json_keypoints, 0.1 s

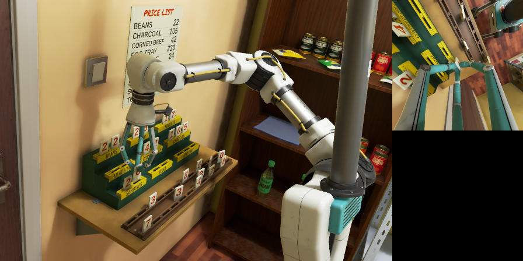R 571 111 140, -4 0 -100, -66 75 2, 1, tips 0 -6 198, 9 5 199, -4 1 199. Base. Camera -80 733 711, 54 -72 -43, -74 -65 17
{"arm": {"points": [575.3, 111.5, 260.3, 577.8, 103.6, 140.1, 564.1, 119.2, 140.6], "thumb": [0.0, -5.9, 198.0], "index": [8.9, 4.8, 199.1], "middle": [-4.2, 1.4, 198.8]}, "base": [0.0, 0.0, 0.000]}

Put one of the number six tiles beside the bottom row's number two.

{"arm": {"points": [609.4, 78.2, 256.1, 612.2, 67.3, 135.9, 594.4, 87.8, 136.7], "thumb": [0.0, 4.5, 194.1], "index": [-9.8, -5.4, 191.2], "middle": [11.4, -6.4, 191.1]}}
